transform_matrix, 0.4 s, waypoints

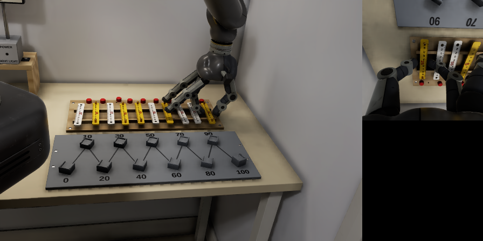R 742 -100 27, -1 2 -100, -60 80 2, 23, tips 0 -24 176, 30 125 157, 0 22 178, -30 125 157. Camera -144 -406 520, 79 35 -50, 45 -89 10
matrix: -0.803 -0.596 -0.014 0.742 -0.596 0.803 0.019 -0.100 0.000 0.024 -1.000 0.027; gripper: 0.023; thumb: 0.000 -0.024 0.176; index: 0.030 0.125 0.157; middle: 0.000 0.022 0.178; ring: -0.030 0.125 0.157

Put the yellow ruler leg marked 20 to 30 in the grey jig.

matrix: -0.808 -0.589 -0.013 0.742 -0.589 0.808 0.019 -0.100 -0.001 0.023 -1.000 0.021
